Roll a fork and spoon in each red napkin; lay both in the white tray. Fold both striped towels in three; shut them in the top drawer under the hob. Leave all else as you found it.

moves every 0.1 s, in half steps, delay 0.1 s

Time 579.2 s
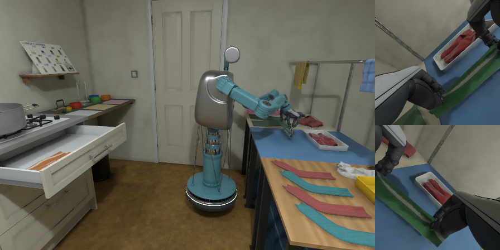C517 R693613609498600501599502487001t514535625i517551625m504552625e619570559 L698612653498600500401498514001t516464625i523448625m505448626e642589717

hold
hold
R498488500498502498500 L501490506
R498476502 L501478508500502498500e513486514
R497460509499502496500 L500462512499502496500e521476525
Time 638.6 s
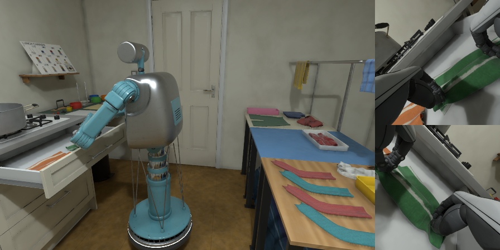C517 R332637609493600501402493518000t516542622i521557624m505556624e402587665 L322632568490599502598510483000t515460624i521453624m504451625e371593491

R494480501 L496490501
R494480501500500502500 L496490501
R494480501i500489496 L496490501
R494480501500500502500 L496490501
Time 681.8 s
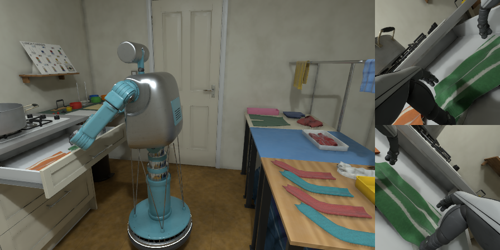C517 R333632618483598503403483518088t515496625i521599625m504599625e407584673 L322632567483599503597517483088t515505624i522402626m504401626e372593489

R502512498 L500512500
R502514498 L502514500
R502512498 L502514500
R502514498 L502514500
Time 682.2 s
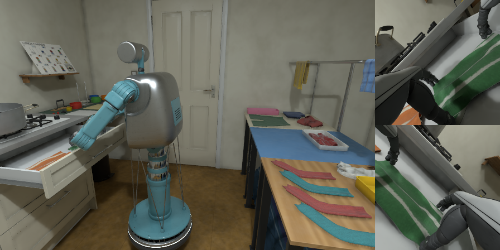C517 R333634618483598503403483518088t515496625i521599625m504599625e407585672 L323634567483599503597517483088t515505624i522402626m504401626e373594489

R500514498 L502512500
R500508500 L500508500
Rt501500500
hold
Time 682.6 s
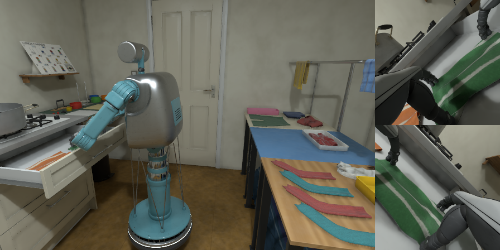C517 R333636617483598503403483518088t514496624i521599625m504599625e408586671 L323636567483599503597517483088t514505624i522402626m504401626e373594489

Lt501500500
Rt502499500
R500506500500500502500 L502506498
R500506502 L501506494
L498506490
R502506502 L497506486
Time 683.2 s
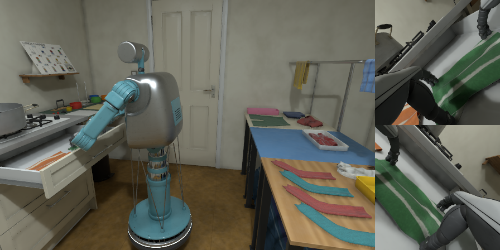C517 R333636617483598503403482517088t515495624i521599625m504599625e408586672 L323636567484599503597517483088t515505624i522402626m504401626e373594489

R503506504 L496506482
Rt502499500 L498506480
R503506504 L498506480
R503506504 L498506482
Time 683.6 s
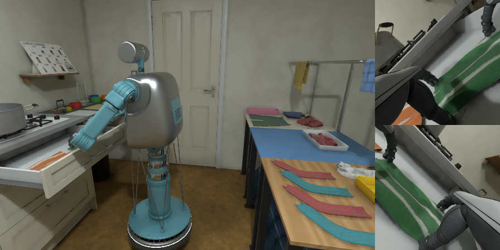C517 R333636618483598503403482517088t516496625i521599625m504599625e408585672 L322636564484599504597517483088t516505624i522402626m504401626e374594487

R503506505 L496506482t498499500
Rt500498500 L496506482
Rt499498499 L498506482
R503504504t498498499 L499506486
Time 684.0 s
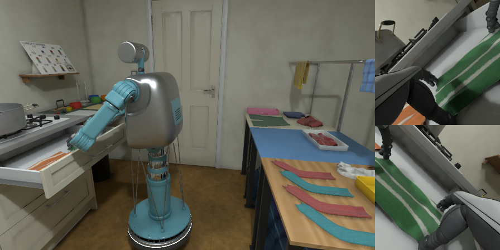C517 R333636618483598503403482518088t517496625i521599625m504599625e408585672 L322636561484599504597517483088t516505624i522402626m504401626e375593484

L498506490t497499500
R501504504t497498499
hold
hold
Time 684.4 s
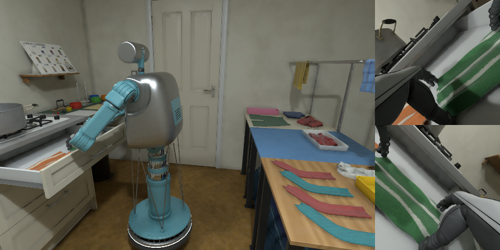C517 R334636619483598503403482518089t516495624i521599625m504599625e409585673 L322636559484599504597517483088t515505624i522402626m504401626e375593482

R500504502t498499500
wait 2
L499504496
R501504506 L498504492
R502504510 L498504490
R503504514t498500501 L499504488
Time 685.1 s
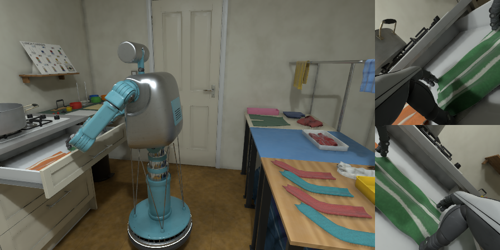C517 R334636619483598503403482518089t515495624i521599625m504599625e409585673 L321636559484599504597517483088t515505624i522402626m504401626e375593482

R503504514 L499504488
L498504490t499500501
hold
Rt498501500
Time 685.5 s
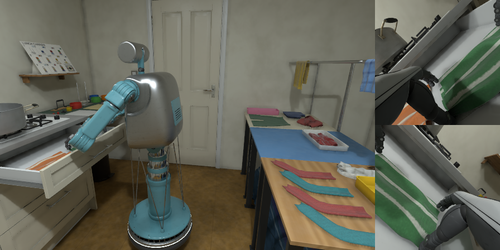C517 R334636621483598503403482518089t515494625i521599625m504599625e410585674 L321636557483599504597517483088t515505624i522402626m504401626e375592480

Rt498501499
hold
R499500504t500503499i500495500m500495500 L500500498t500499499i500504500m500504500
R498490502t500505500 L500490498t500493499
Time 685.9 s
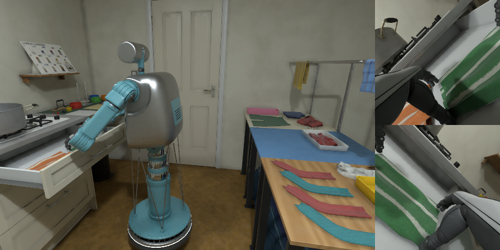C517 R334636621483598503403483518089t515495624i521599625m504599625e410585674 L321636557483599504597517483087t515504625i522402626m504401626e375592480

R500474502t500506500m500495500 L500476498t500492499i500504500m500504500e489488496
R500460500t500506500i500496500m500495500e490480510 L500460500t500498500i500504500m500505500
R500452502t500502500i501500500m500499500 L500452500t500497500i500504500m500505500
R500450502t500507501i500496500m500498500 L502452498t500501500i499500500m500500499
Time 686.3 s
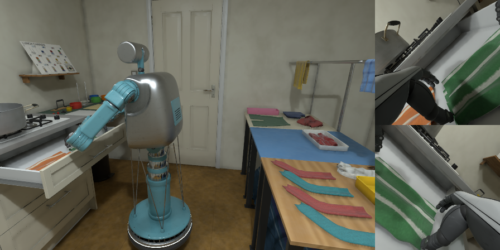C517 R334631621482598503403482518077t515501624i521593625m504593625e409583676 L321631556483599503597517483076t515497625i521407626m504406626e374590479

R501452504t500502500i500498500m500498500 L501452496t501494500i500501500m500499500
R501452506t500506500m500498500 L503452493t500500499i500501500m500502500
R501458506t501512500i500493501m500496500 L503456493t500497500i500502500m500503500
R501466504t500499500i500499500m500499500 L503466493t500490500i500508500m500507500
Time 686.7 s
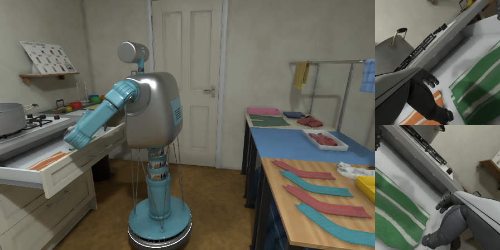C517 R334621622482598503403482518070t515505624i521590626m504590625e408579678 L322621556483598503597517483071t515495625i521409626m504408625e371587479

R501478504 L501480494t500498500i500501500m500501500
Lt500502500
Lt500506500
L500500500
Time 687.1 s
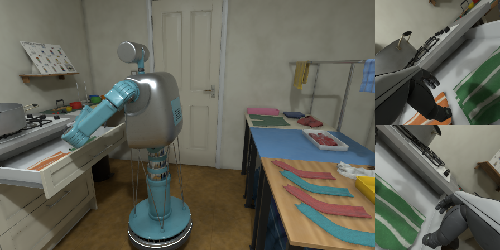C517 R335615623482598503403482518068t515506625i521589626m504589625e407577679 L322616554483599503597517483065t515492625i521412626m504412625e370586478

hold
R500498500 Lt500498500i500502500m500503500
R502488510500500498500 L500494500t500492500i500507500m500508500
R505474523 L502486498500500502500t500489500i500511500m500512500
R509462543499500496500 L501478496t500489500i500511500m500511500
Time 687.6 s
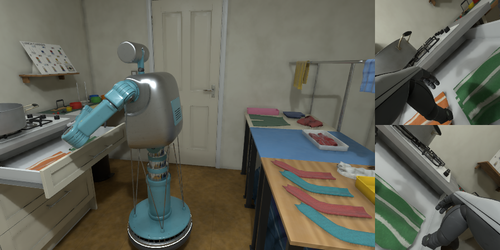C517 R335615623483598503403483518070t515505624i521589626m504589625e407576679 L322615554483599503597517483065t515493625i521413626m504414625e370586478

R514458558499500494500e528456543 L503472493500500502500t500497500i500504500m500505500
R517466570499500494500e539452549 L503470493501500504500t500497500i500504500m500503500
R520476575499500494500 L505470493t500498500
R520486577499500494500 L505470493499500504500t500496499i500504499m500502499e492486493
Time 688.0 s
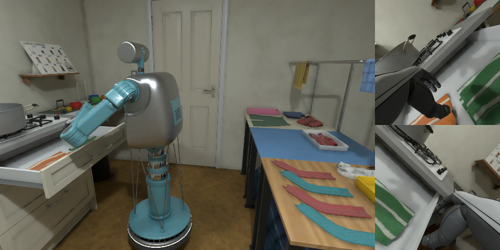C517 R338607635486599502403486518070t515505624i521589626m504589625e413568688 L322610553481598504597519483047t515485625i521422626m504423625e370584477

R520490577499500494500 L505468493499500506500t500499500i500501500m500501500e494484491
R519496580499500494500 L504470491502500508500t500499500e498488490
R519500580499500494500 L506470491502500508500
R517506580499500494500 L509472492502500508500
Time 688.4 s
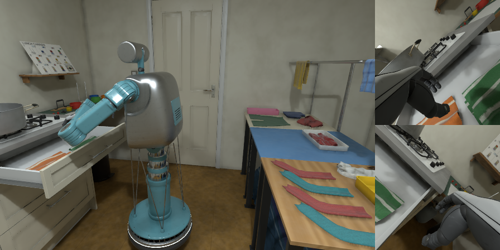C517 R342604651490600501402490518070t515505624i521589626m504589625e426560696 L323603552477597504596524483042t515482624i521425626m504425625e369581475

R517508578499500496500 L509472492502500508500
R514510565501500496500 L507478492502500508500
R509510545 L505484493501500506500
R505506523 L501492496
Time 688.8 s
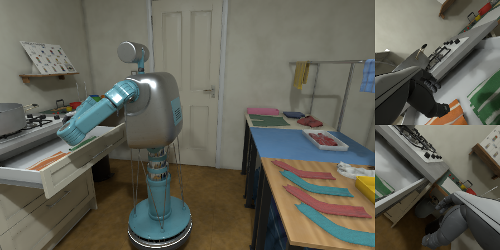C517 R345606666493600501402493518070t515505624i521589626m504589625e436554700 L324598550472596505594529483042t515482625i521424626m504425625e369580473

hold
hold
hold
B496500500
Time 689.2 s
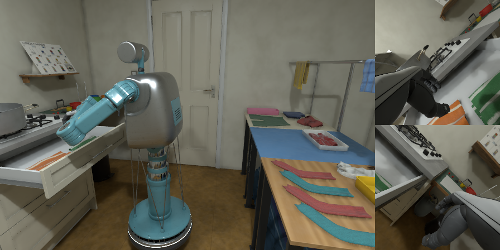C517 R346607670494600501402494518070t515505624i521589626m504589625e438553700 L325596549470595506594531483042t515482625i521424626m504425625e369580472

B483500500
B468499500
B456499500
R504498499 B452499500
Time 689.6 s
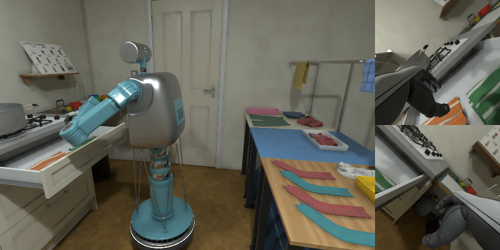C517 R353607669495600501402494518070t515505624i521589626m504589625e444553699 L331597548470595506594530483042t515482625i521424626m504425625e376580471

B456500500
B467500500
L498502500 B484500499
hold
